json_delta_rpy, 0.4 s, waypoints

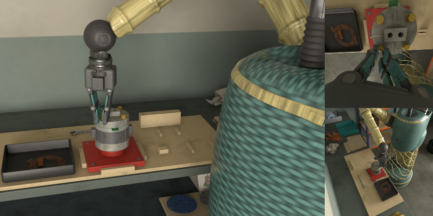R 613 52 178, 0 1 -100, -73 -68 0, 12. Base. Camera -247 658 642, 66 -65 -38, -69 -72 3

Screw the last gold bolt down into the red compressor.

{"arm": {"position": {"x": 17.3, "y": 5.6, "z": -0.2}, "rotation": {"roll": -0.3, "pitch": 0.1, "yaw": -53.5}, "grip": 0.06}, "base": {"forward": 0.0, "left": 0.1, "turn_left": 0.0}}
